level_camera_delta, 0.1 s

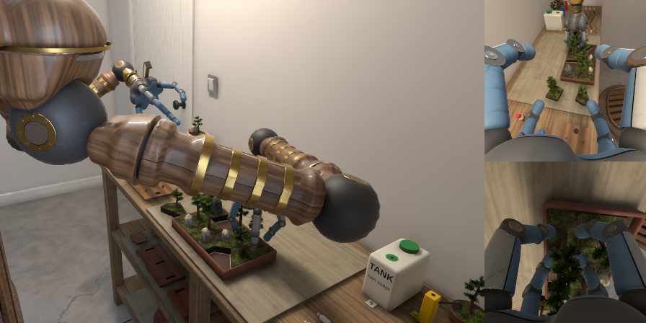R 72 605 923, -2 100 0, -100 -2 6, 51, tips 0 -35 178, 35 0 179, 0 35 178, -35 0 179. L -243 353 1276, 70 38 -60, -30 -61 -73, 129, tips 0 74 179, 74 0 179, 0 -74 179, -74 0 179. Base. Camera 690, 2 38 93, 100 -6 0

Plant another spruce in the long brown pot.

R500494501500500500522t500489500i511500500m500511500r489499500 L512501470520508499479t500489500i488500500m500511500r512500500 B500500500
